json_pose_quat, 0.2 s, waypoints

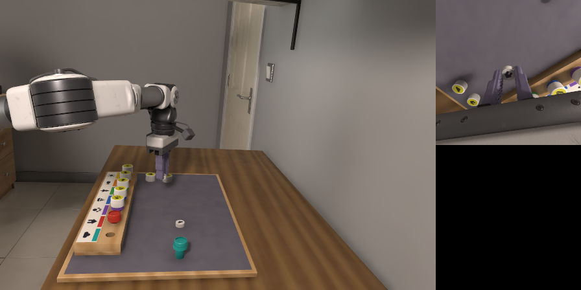R 722 12 103, 2 0 -100, -64 -77 -1, 21. Base. Camera 478 -851 459, 41 87 -28, 91 -41 9
{"arm": {"position": [0.722, 0.012, 0.103], "rotation": [0.004, -0.939, 0.343, -0.009], "gripper": 0.021}, "base": [0.000, 0.000, 0.000]}

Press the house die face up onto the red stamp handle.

{"arm": {"position": [0.677, -0.028, 0.102], "rotation": [0.003, -0.939, 0.343, -0.005], "gripper": 0.000}}
